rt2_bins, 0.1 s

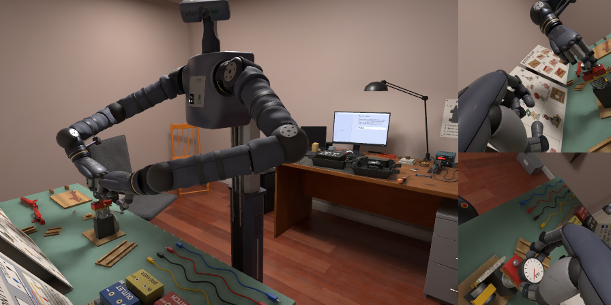R 489 -55 1018, 0 -1 -100, -52 85 -1, 33, tips 15 21 124, 24 68 125, 7 69 125, -10 41 59, -21 40 53. L 497 183 1073, 28 -49 -82, -41 71 -57, 11, tips 18 -28 106, 18 -66 108, 7 -43 75, -10 -40 66, -21 -39 60. Base. Camera 637 978 1383, -54 -81 -23, -83 56 -2

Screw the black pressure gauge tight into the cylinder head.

0 129 128 128 129 128 91 207 128 128 128 128 128 128 128 128 128 128 128 128 128 128 128 128 128 128 128 128 128 226 128 128 128 128 128 128 128 128 128 128 128 128 128 128 128 128 128 128
